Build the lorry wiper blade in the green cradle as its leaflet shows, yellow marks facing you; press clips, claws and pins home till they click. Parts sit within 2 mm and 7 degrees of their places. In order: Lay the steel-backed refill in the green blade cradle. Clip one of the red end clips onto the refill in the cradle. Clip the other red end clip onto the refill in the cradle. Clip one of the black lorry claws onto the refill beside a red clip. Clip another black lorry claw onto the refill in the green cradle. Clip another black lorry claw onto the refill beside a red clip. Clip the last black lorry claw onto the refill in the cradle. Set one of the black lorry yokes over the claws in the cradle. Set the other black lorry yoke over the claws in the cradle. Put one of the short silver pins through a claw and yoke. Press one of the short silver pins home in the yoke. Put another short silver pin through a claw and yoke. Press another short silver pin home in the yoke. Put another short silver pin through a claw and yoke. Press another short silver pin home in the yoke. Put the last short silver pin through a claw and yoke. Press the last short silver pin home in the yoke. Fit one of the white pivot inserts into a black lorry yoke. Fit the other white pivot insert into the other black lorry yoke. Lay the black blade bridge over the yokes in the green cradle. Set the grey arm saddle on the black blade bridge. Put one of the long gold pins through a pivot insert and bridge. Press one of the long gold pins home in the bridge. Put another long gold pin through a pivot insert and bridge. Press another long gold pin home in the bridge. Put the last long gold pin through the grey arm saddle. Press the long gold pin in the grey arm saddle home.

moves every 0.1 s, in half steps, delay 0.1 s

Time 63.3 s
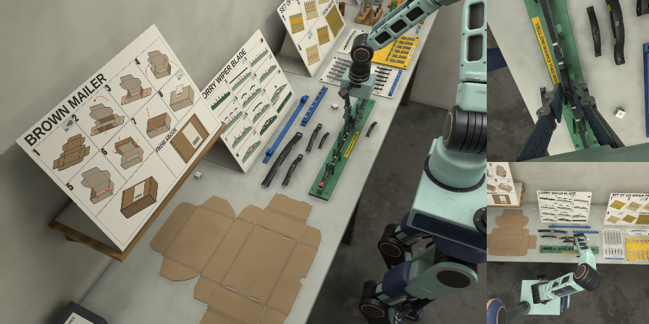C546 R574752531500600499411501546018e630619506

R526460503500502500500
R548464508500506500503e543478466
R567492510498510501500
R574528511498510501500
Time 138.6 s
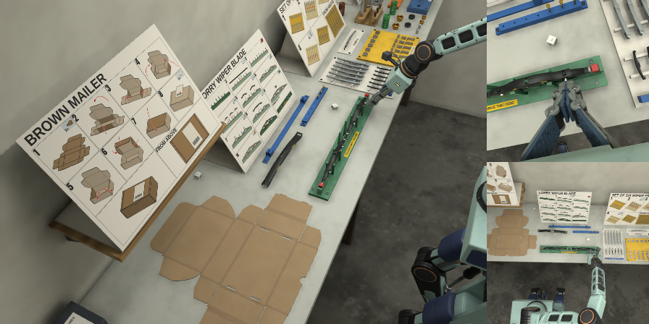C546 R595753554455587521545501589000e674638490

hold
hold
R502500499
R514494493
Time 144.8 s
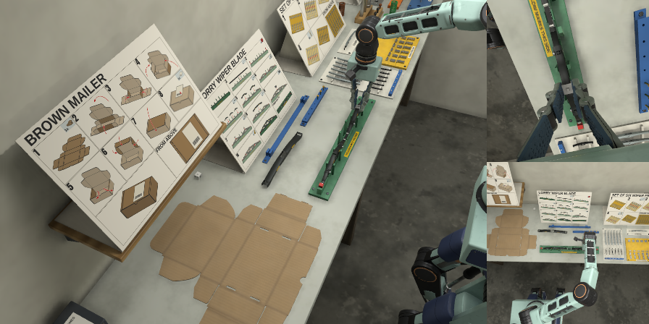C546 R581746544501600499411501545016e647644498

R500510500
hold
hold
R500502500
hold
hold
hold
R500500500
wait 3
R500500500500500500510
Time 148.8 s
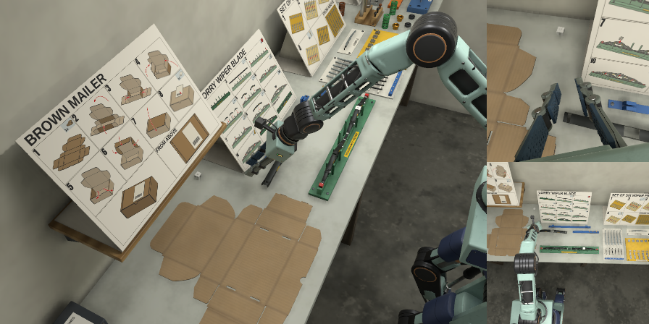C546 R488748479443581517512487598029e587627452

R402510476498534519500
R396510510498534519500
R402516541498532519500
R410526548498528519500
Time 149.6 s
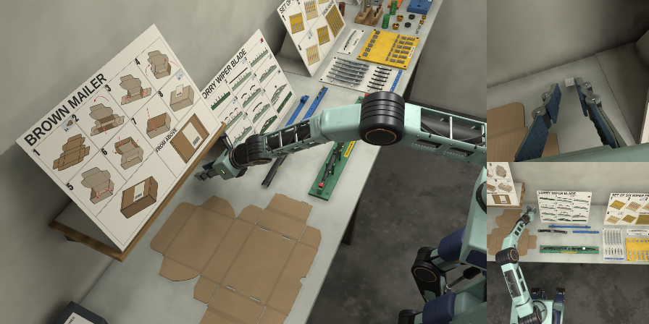C546 R451755484437568538552499586029e562657427

R498504505
hold
R501502502500500500500
hold
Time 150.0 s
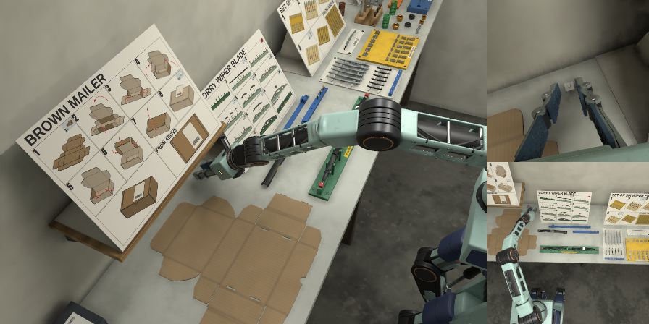C546 R450756485437567540553500585029e561660426

hold
hold
R491514509500502500500
R482524513
R484526512
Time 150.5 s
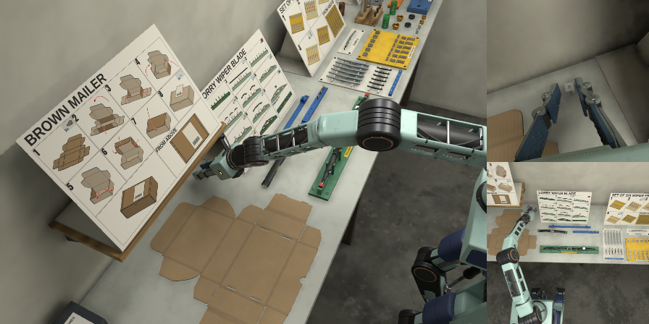C546 R449757486437567540553500585029e560662427

R491514509
R495506504
hold
hold
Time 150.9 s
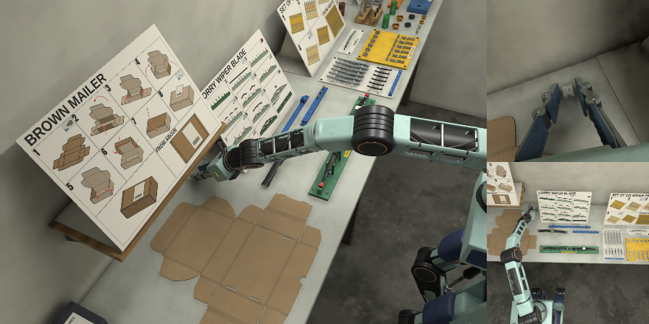C546 R447761488437567540554500584029e559668429

R502500499500502500470
hold
R500500500500500500500
hold
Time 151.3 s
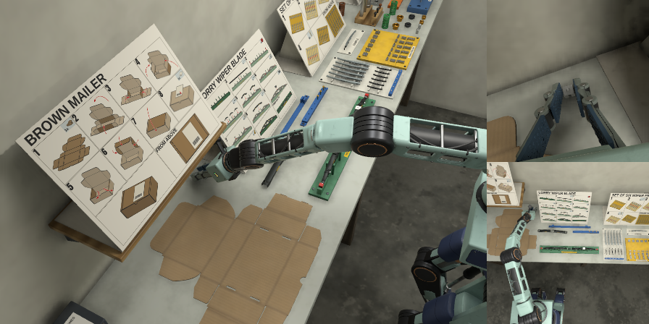C546 R447761488438567540554500584018e559668429

hold
hold
hold
hold
R506490495
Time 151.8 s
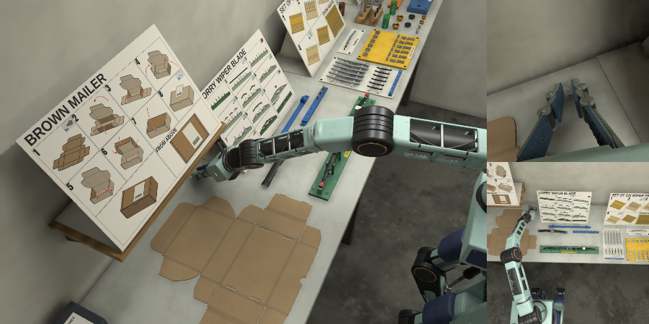C546 R447761488438567540554500584017e559668429

R515480490
R533466482
R554462474
R572464465
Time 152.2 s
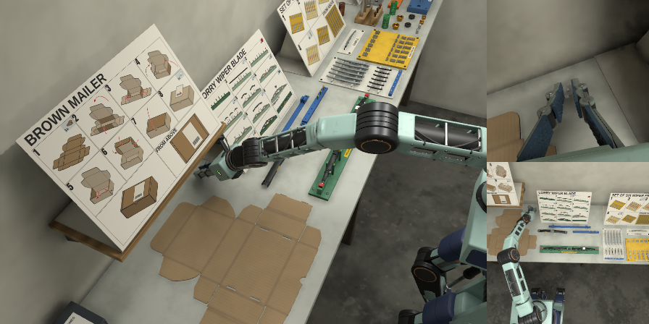C546 R451757486437567540554500584017e560661425

R583474460
R588488457
R591498458e526460425
R591502458e526470425
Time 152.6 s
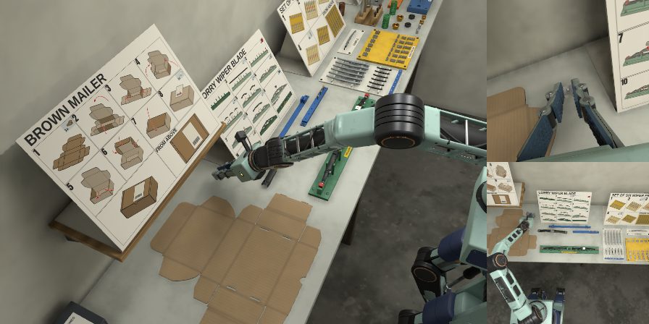C546 R468751477437566540554500584017e566645411

R590506457e526476430
R586518458e522490434
R582532463501498497500e514506438
R564536471
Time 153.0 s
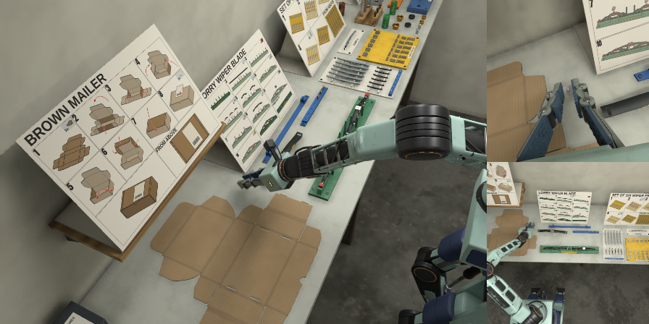C546 R487752468437566540554500584017e572640396

R545534478500500500500
R523522489
hold
hold
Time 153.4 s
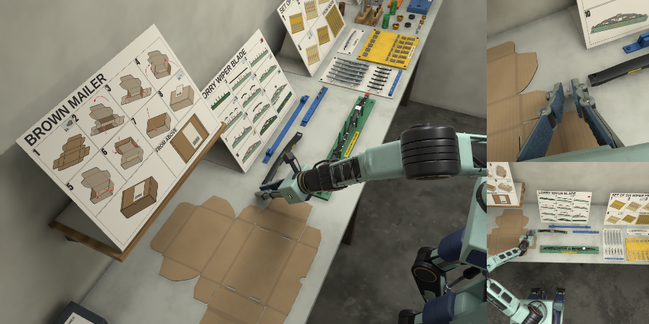C546 R498758463437566540553500585017e573644388

hold
R500506500
R500512500
R500512500
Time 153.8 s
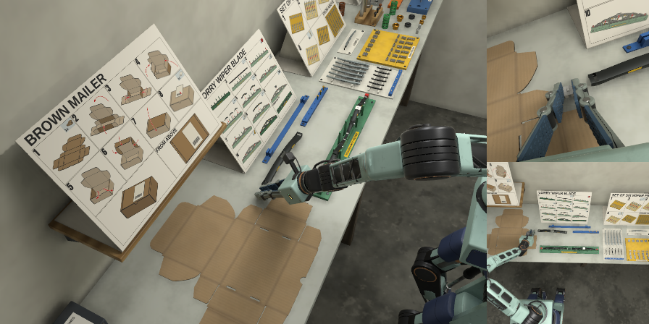C546 R498759463437567540553500585017e572644388

R500510500
hold
hold
R500500500
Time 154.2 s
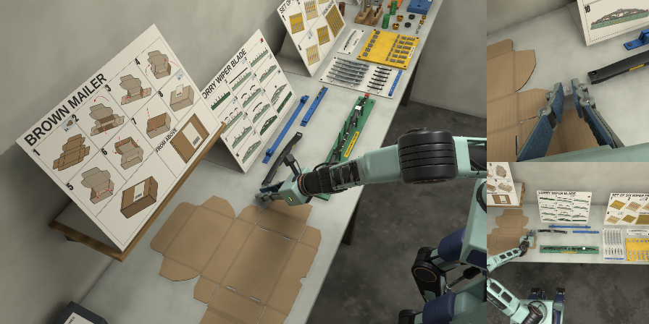C546 R498760463437566540553500585017e572646388

hold
hold
hold
R500500500500500500510
R500500500500500500509
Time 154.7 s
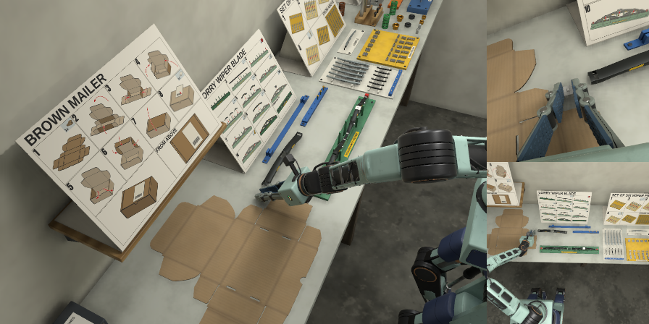C546 R498760463437567540553500585017e572645388

hold
hold
R500494500
R500480500
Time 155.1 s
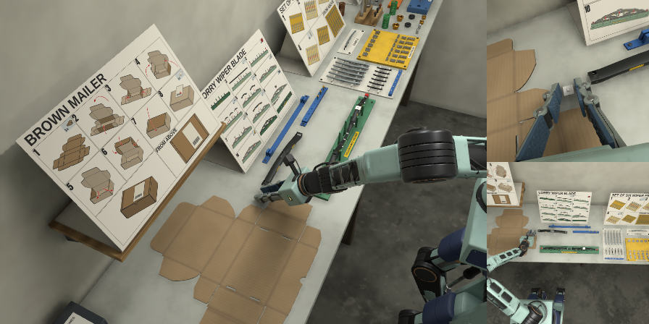C546 R498760463437567540553500585026e572645388

R500468500500494496500
R497468499502480486500
R498476501505466478500
R498488501506454471500
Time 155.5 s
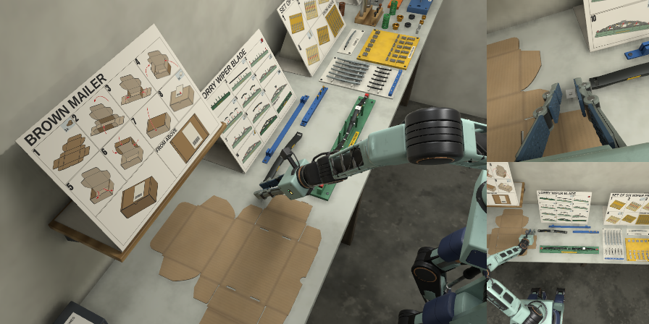C546 R498754463438570535545495589026e574638393

R498496501506452471500
R497496504503464479500
R497496499502476486500
R499498498501480488500
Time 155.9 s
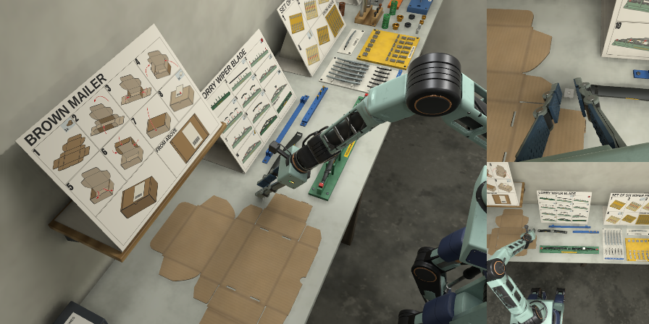C546 R497754463444580520515486598026e578627415

R502504499500480487500
R501504502501480488500
R501504502502482490500
R498500501502484490500e543516644
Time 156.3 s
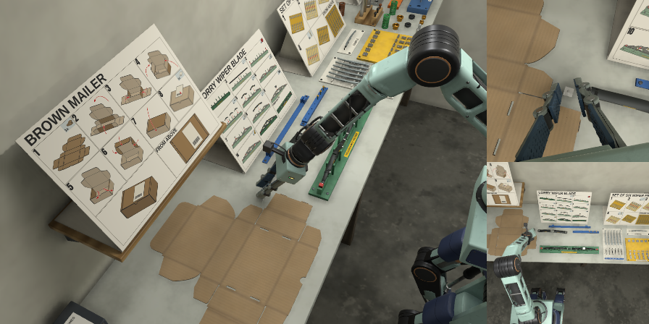C546 R497754463449585514500484599026e582624434

R495494504503486492500e544522632
R495490504499486494500
R500498496499486494500
R498500496501486493500
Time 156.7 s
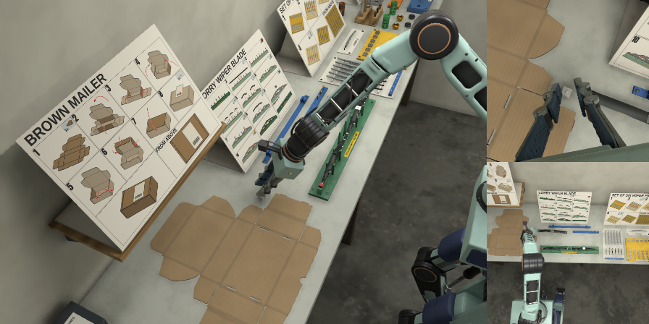C546 R497753464453588510488483598026e590628459

R499502498500486491500
R500502500500486491500
R498502501503472483500
R497502499507456472500
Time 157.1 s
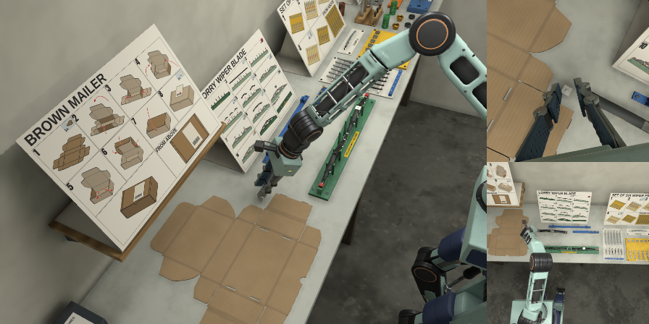C546 R497753464459591506476483595026e592632467

R499504503507448468500
R498504501507446468500
R498504501506446466500
R500506500507446468500
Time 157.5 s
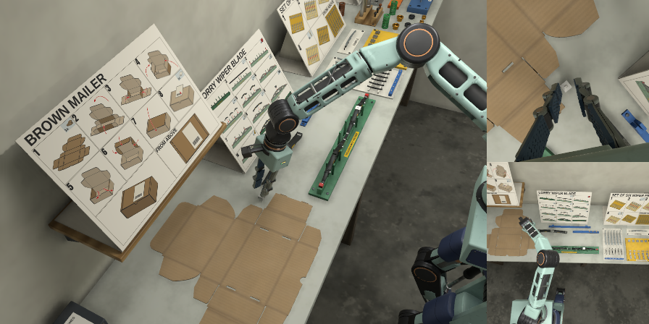C546 R496753464481598498438489578026e590646476

R500506500507454472500
R500504500505464478500
R500502500503480488500
hold
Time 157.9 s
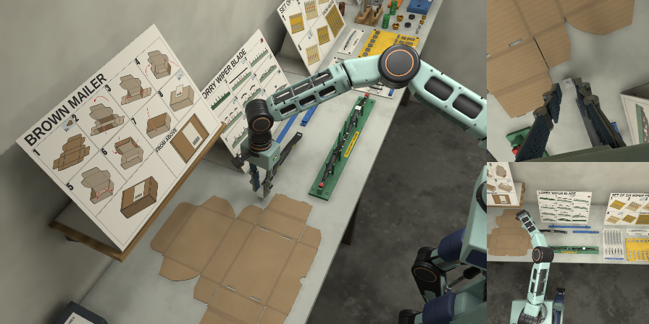C546 R496755464500600498416501555026e580656471

hold
hold
R498522501503498501500
R497538499503494501500
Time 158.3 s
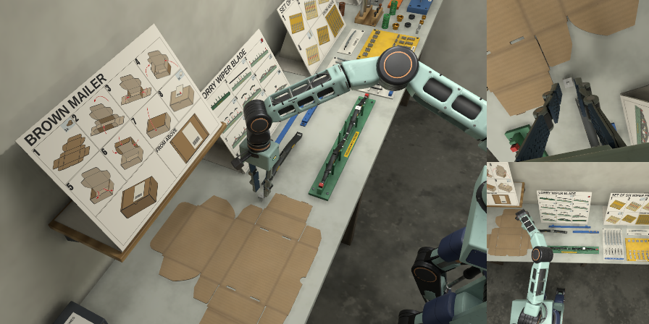C546 R496755464501600499416501554026e579657470

R496536497
R498520501
hold
hold
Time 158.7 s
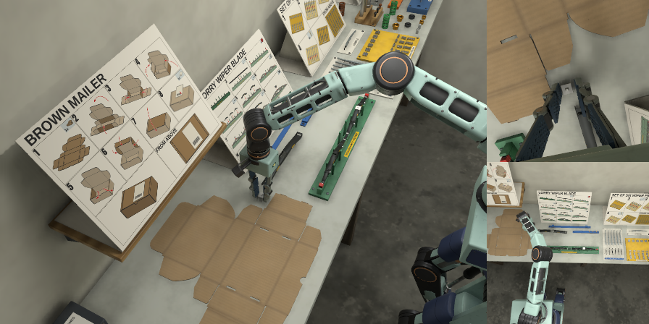C546 R496761464501600500414500552026e577660470

hold
R500500500500500500474
hold
hold
hold
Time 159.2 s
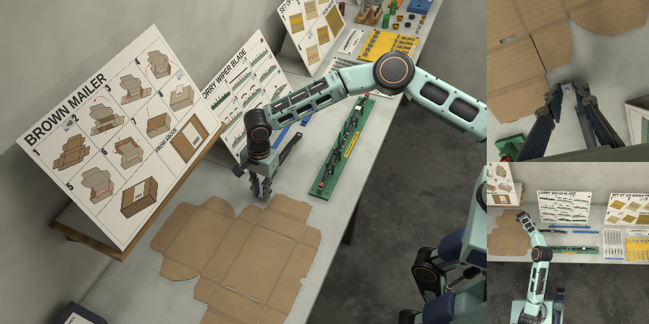C546 R496761464500600500414500552017e577660470

hold
hold
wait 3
R499490498
R504480500
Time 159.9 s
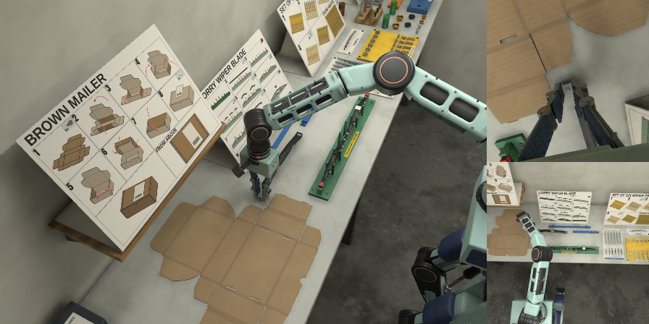C546 R496761464500600500414500552016e577660470

R525466510501500502500
R550458525502498504500e552448535
R570458535502498504500e572440543
R583464538502498504500e580438541
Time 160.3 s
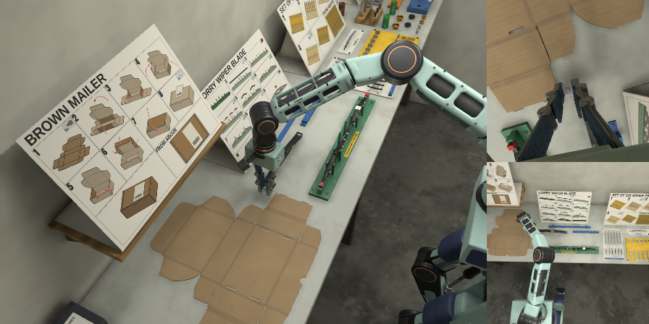C546 R501755466499600501414498551016e583653474

R588470540502496504500
R589472542502496504500
R590472543502498504500
R589472542502498504500
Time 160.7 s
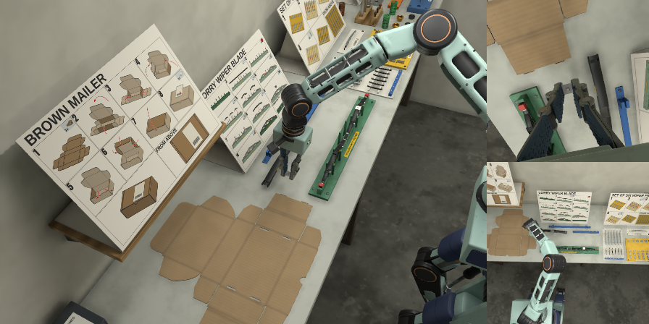C546 R520748475494600503413494549016e602639481

R589474542504496505500
R592476542504496505500e593454504
R591482541502496504500
R585490539502498504500
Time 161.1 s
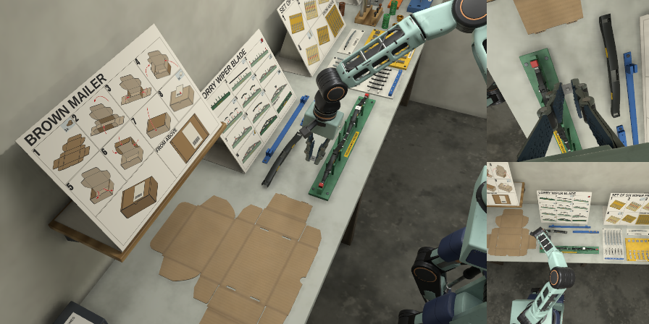C546 R539742484490599506412488547016e622627483

R568504531502498504500
R546516522
R523516511
R506506504
